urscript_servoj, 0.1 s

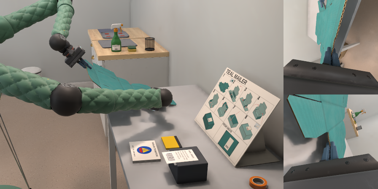R joints 80 40 -95 72 -24 61 15, 918 -146 63, -11 91 -40, 26 41 87, 2. L joints 113 32 -112 137 52 -82 21, 632 32 205, 71 0 -70, -70 0 -71, 3. Torso joints 599. Base. Camera 534 -1684 700, 21 91 -36, 98 -22 0
servoj([1.4008, 0.6999, -1.6589, 1.2510, -0.4143, 1.0732, 0.2630]) # right
rq_move(250) # right
servoj([1.9793, 0.5650, -1.9548, 2.3871, 0.9058, -1.4379, 0.3642]) # left
rq_move(249) # left
set_torso([0.599])
set_base([0.000, 0.000, 0.0000])

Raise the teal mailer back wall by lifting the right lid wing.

servoj([1.3999, 0.7002, -1.6530, 1.2499, -0.4229, 1.0642, 0.2418]) # right
rq_move(255) # right
servoj([1.9706, 0.5636, -1.9640, 2.3913, 0.8830, -1.4392, 0.3647]) # left
rq_move(255) # left
set_base([0.000, 0.000, -0.0004])
